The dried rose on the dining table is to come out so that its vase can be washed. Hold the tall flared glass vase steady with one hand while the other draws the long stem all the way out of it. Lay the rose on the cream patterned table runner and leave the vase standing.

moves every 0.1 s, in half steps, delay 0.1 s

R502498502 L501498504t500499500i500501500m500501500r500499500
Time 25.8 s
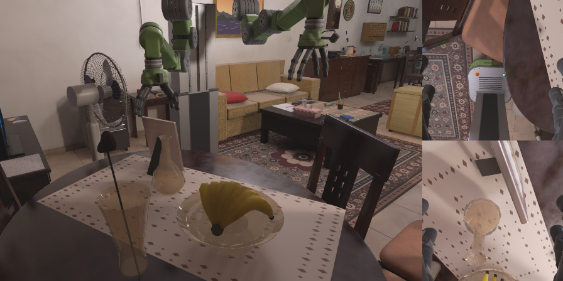C521 R450566503500600500581500559126t518426647i518574647m482574647r482426647e464530574 L586536499500600500419500441126t518574647i518426647m482426647r482574647e565490572

R495496495499490506500t500505500i500495500m500495500r500505500 L494504499499500496500t500494500i500506500m500506500r500494500
R485494484496476516500 L486514489495500487500t500488500i500512500m500512500r500488500
R474490470496464528500t500504500i500496500m500496500r500504500 L476526480493500478500t500489500i500511500m500511500r500489500
R466484458496452536500t500503500i500496500m500496500r500504500 L471530473490498471500t500491500i500511500m500511500r500489500
R461476446497444542500t500503500 L468530468485498466500t500494500i500511500m500511500r500489500
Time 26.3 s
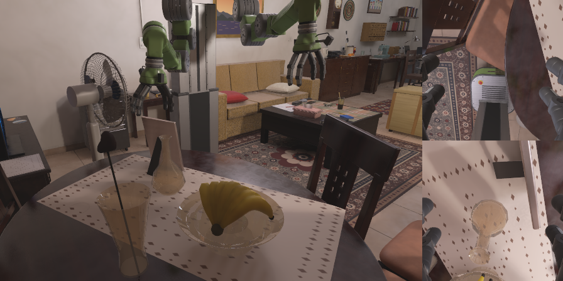C521 R446565498486599497567512573121t518432647i518568647m482568647r482432647e464530572 L583540495511599497420507441107t518562647i518438647m482438647r482562647e561494571

R458470439496442546500i500499500m500499500r500501500 L469530464480498463500t500495500i500511500m500511500r500489500
R459462435497442551500t500509502i500485503m500486503r500514503 L471528463474498461500t500495500i500511500m500511500r500489500
R462454434498442555500t500501500i500499500m500499500r500501500 L475524464471498463500t500493500i500511500m500511500r500489500
R462448432501444558500t500506501i500489501m500489501r500511501 L479518467467500464500t500492500i500511500m500511500r500489500
R464444432503446558500t500516501i500476500m500476500r500524500 L482512469464500467500t500492500i500511500m500511500r500489500
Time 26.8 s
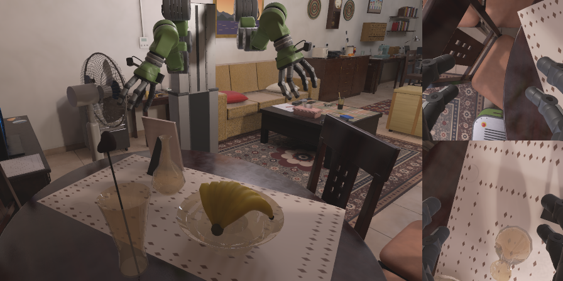C521 R433554478448582478506530595105t518438648i518559648m482559648r482441648e465530564 L576547483546586475426521436077t518550647i518457647m482457647r482543647e546511574

R466442433507450559500t500497499i500506498m500506498r500494498 L486506470462500469500t500491500i500512500m500512500r500488500
R468438433509452561500 L488500473462502469500t500491500i500512500m500512500r500488500
R469436436510454564500 L489498475461504471500t500492500i500506500m500506500r500494500
R473434439512456564500 L491494477461506475500t500489500i500506500m500506500r500494500
R476438441516460567500 L494492482458510476500t500488500
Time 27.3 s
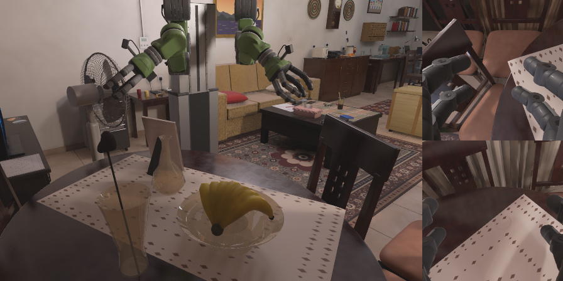C521 R425539461426553459458512590112t518436647i518563647m482564647r482436647e467531560 L573547475563561452430517431052t518538647i518470647m482470647r482530647e540522580

R477440446517462569500 L496490489458512476500t500496499i500509498m500509498r500491498
R479446448521464572500 L497490493458514476500t500485496i500524492m500524492r500476492
R480452452525468573500 L498490498460516477500t500497499i500503499m500503499r500497499
R481466455528470574500 L499494504462520477500t500499501i500492502m500492502r500508502
R481480459532470575500 L502498509464522480500i500487504m500487504r500513504
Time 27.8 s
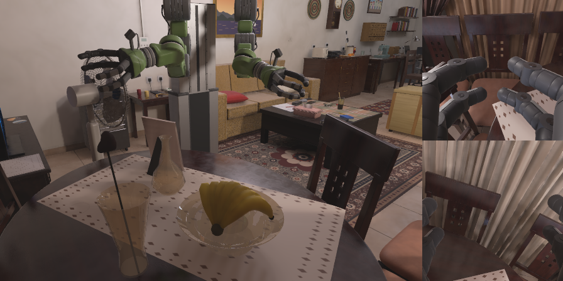C521 R419524446421515441440461570114t518435647i518565646m482565646r482435646e466533558 L572544471564526428424508435024t518524645i518484644m482484644r482516644e540535592

R482496461536470576500 L499500514467524480500
R483510465540472577500 L494496519469528481500
R492518463541472575500 L481490522471532483500
R503520460541470573500 L469484522473536484500
R515520458540466570500 L456478521477540485500
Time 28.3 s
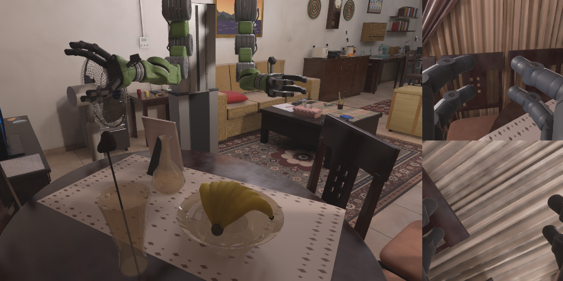C521 R416525434438490422472410534114t518435647i518565646m482565646r482435646e463535559 L568542474545494411411505454036t518526647i518474647m482474647r482526647e543546606

R528520457540464568500 L446474523479540485500
R536520457538464568500 L437470523485542484500
R542518458536462568500 L431472524491542484500
R544518461535462565500 L436478522500540484500
R547518463535460563500 L440484519505534485500
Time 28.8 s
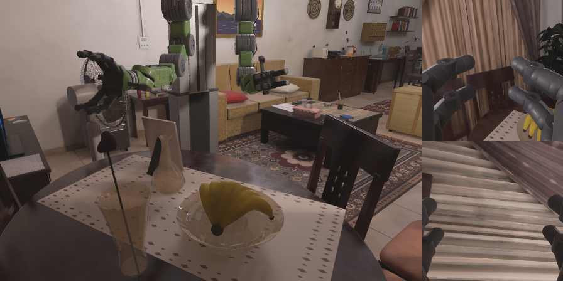C521 R428530420476493403533406498114t518435647i518565646m482565646r482435646e459530556 L549535479505479402401515492036t518526647i518474647m482474647r482526647e545554618

R546516469535460563500 L449490517509528486500
R545514475535460565500 L460494514513522487500
R537508482533460565500 L466500513519520488500
R532506487535460565500 L470504514523518487500e502490500
R520498494535462565500e485462466 L477506513527514488500e502496498
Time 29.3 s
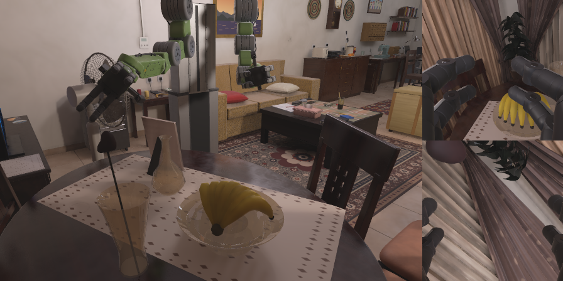C521 R439535412508519402582443495114t518435647i518565646m482565646r482435646e455517548 L537536483482495402405526516036t518526647i518474647m482474647r482526647e546552621

R508492500533466565500e485472466 L487504513527510488500e501492494
R499486504532470560500e487470464 L495500515525506489500e499488494
R494478507529476554500 L501496515521502490500
R489476512523482544500e494476474 L503492513516500491500
R487474513518486537500 L506486512512498492500
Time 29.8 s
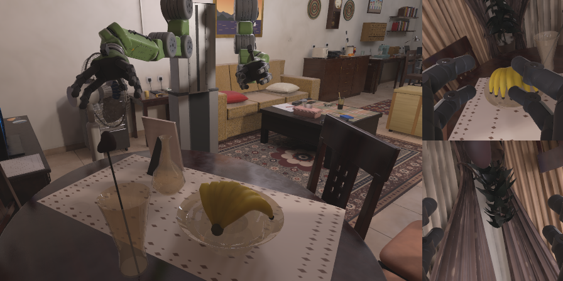C521 R439532413513550414599490509114t518435647i518565646m482565646r482435646e453510541 L535537485479517404408531525036t518526647i518474647m482474647r482526647e546550620

R490482510513490523500 L506486510508498494500
R495488505
R499498504502500502500
hold
hold
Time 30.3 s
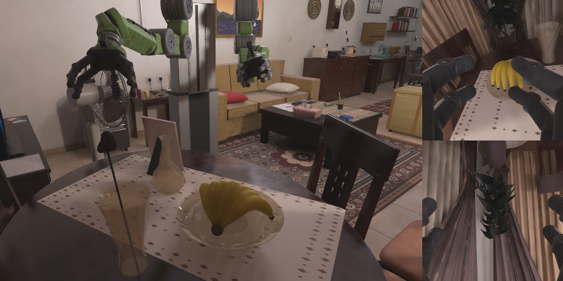C521 R437531414511556418599500513114t518435647i518565646m482565646r482435646e452508539 L536535486480521404409533526036t518526647i518474647m482474647r482526647e546549619

hold
hold
R501496504
R503494507 L501496506
hold
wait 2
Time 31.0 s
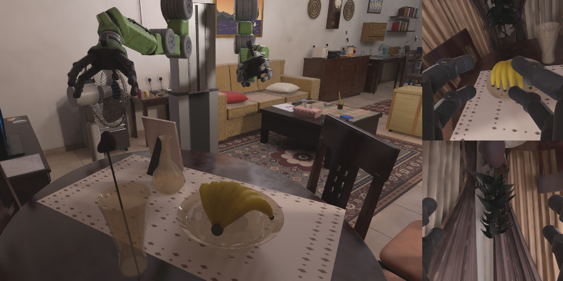C521 R438530414511556418599500513114t518435647i518565646m482565646r482435646e453508539 L536535487480521404409533526036t518526647i518474647m482474647r482526647e546549619

R500500502 L501502504
R500510502e497514495 L501510504e498508500
R501522504e498526498 L499524504e500520500
R501536504e498534500 L500538502e500528500
R501534504e498530498 L502534502e500528500
R501528504e498528498 L502526502e500526498
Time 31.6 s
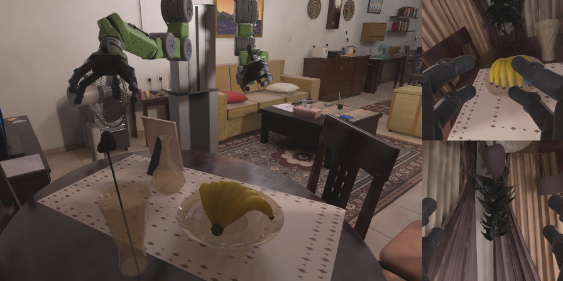C521 R438536414511556418599500513114t518435647i518565646m482565646r482435646e453514539 L536541487480521404409533526036t518526647i518474647m482474647r482526647e546554620

R501522504e498524498 L501522504e498526498
R501522504e499524496 L499522504e498526498
R499522504e499526496 L499522504e498526498
R500522502e499526496 L500524502e498526498
R502524502e499526496 L502526502e498526498
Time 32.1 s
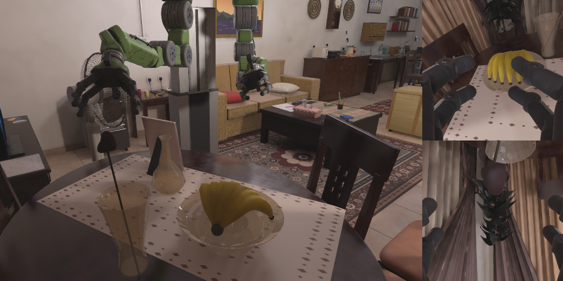C521 R438542414511556418599500513114t518435647i518565646m482565646r482435646e453520539 L536547487480521404409533526036t518526647i518474647m482474647r482526647e546560620

R502526502e498526498 L502526502e500526498
R501526504e498528498 L501526504e500526498
R501522504e498526498 L501522504e498526498
R501522504e498526498 L501522504e498526498
R499522504e498526498 L500524502e498526498
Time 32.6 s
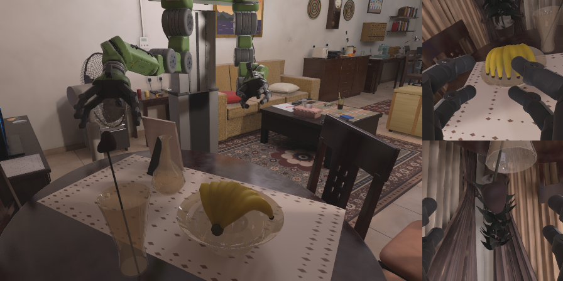C521 R438550414511556418599500513114t518435647i518565646m482565646r482435646e453528539 L536555487480521404409533526036t518526647i518474647m482474647r482526647e546568620

R499524504e498526498 L500526502e498526498
R502522502e498524498 L500524502e498526498
R502524502e498526498 L501524504e498526498
R501524504e498526498 L501526504e500526498
R499524504e498526498 L501524504e498526498
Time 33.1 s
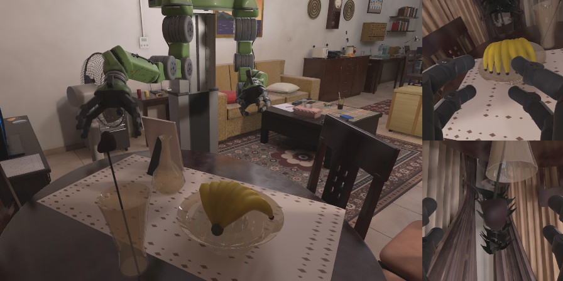C521 R438556414511556418599500513114t518435647i518565646m482565646r482435646e453533539 L536561487480521404409533526036t518526647i518474647m482474647r482526647e546574620

R501522504e498526498 L502524502e498526498
R502524502e498526498 L500524502e498526498
R502522502e499526496 L500522502e498526498
R500514502e497522495 L499514504e499524496
Re499512496 L501504504e499516496
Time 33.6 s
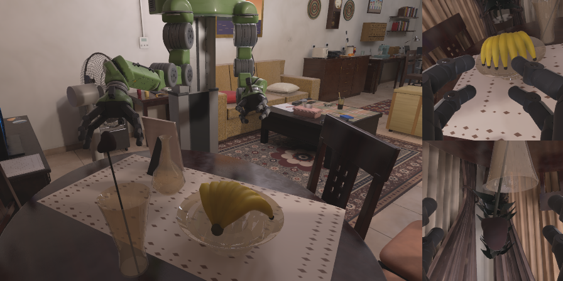C521 R438564414511556418599500513114t518435647i518565646m482565646r482435646e452542539 L536569487480521404409533526036t518526647i518474647m482474647r482526647e546582620

Le500504498
hold
R501498504
Rm500499500r500501500
R505508497498500500500t500499500i500501500m500501500r500499500
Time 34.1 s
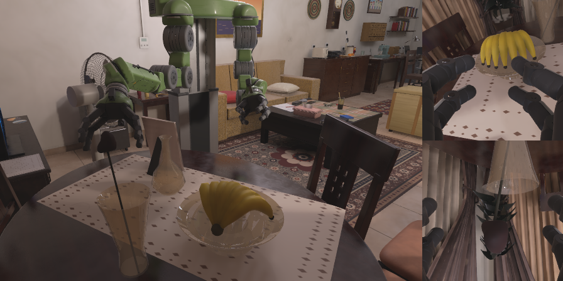C521 R438564414511556418599500513114t518435647i518565646m482565646r482435646e452542539 L536569487480521404409533526036t518526647i518474647m482474647r482526647e546582620

R511522488496498499500
R517538479494498499500
R523550470492500498500
R527564463492500500500
R530570456490500500500
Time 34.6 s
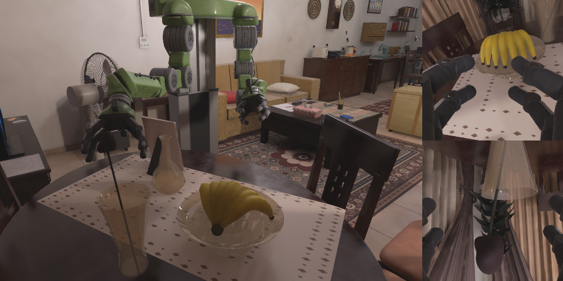C521 R441571410512553416599500514116t518434647i518566646m482566646r482434646e453545537 L536569487480521404409533526036t518526647i518474647m482474647r482526647e546582620

R532574450490500498500
R530572447490500498500
R528566447490500500500
R524558448492500500500
R519546453494500499500
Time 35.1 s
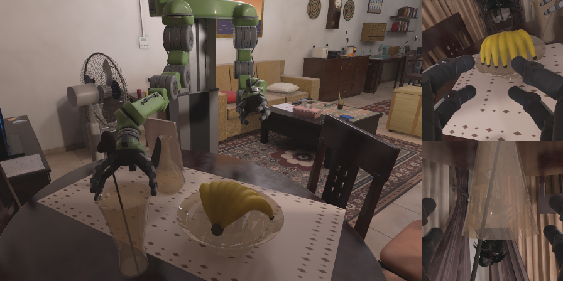C521 R449592394513545412599500514116t518434647i518566646m482566646r482434646e455551523 L536569487480521404409533526036t518526647i518474647m482474647r482526647e546582620

R514534458496502499500
R510524465
R508514475
R505506487
hold
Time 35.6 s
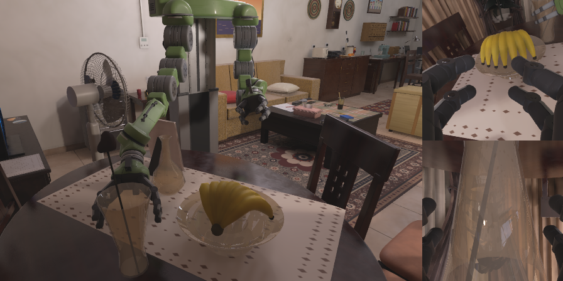C521 R452600384512543411599500514116t518434647i518566646m482566646r482434646e455548512 L536569487480521404409533526036t518526647i518474647m482474647r482526647e546582620

hold
R499496506
hold
hold
hold
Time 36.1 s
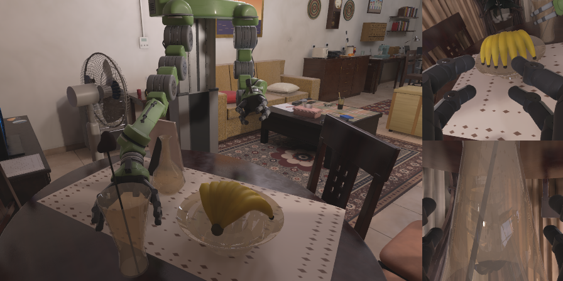C521 R452600383512544411599500514116t518434647i518566646m482566646r482434646e455548512 L536569487480521404409533526036t518526647i518474647m482474647r482526647e546582620

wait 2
R501494506t500504500i500496500m500496500r500504500
Rt500510500i500491500m500490500r500510500
Rt500512500i500488500m500488500r500512500
Ri500488500m500488500r500512500
Rt500505500i500488500m500487500r500513500
